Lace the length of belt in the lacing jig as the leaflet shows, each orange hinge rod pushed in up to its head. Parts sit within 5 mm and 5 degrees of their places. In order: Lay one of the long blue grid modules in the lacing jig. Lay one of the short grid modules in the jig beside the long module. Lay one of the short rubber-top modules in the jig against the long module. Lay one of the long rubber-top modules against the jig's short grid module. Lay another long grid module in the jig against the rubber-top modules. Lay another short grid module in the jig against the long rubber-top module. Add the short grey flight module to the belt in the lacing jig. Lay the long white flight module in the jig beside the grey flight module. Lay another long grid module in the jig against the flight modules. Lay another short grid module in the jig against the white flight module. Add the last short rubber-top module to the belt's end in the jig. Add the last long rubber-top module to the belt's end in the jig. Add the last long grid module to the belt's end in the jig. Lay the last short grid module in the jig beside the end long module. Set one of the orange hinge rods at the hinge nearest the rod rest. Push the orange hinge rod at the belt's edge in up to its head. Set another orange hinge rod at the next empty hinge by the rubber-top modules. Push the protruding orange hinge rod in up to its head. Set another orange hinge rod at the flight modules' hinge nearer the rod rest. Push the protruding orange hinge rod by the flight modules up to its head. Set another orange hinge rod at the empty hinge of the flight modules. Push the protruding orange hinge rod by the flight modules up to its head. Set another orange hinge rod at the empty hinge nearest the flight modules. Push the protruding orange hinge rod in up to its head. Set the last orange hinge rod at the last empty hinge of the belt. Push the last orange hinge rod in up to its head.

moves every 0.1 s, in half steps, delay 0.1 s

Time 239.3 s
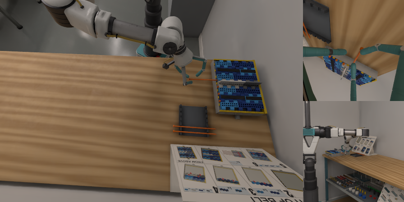C570 R550658331548584474527514595039t500474668i522513667m477513668e428576360

R506520498499500498500
R517510499
R526502500
R534496501
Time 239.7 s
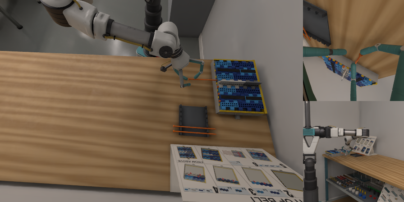C570 R549661330551581472529515595039t500474668i522513667m477513668e428576360

R542492502
R552492502
R561492500
R567494500
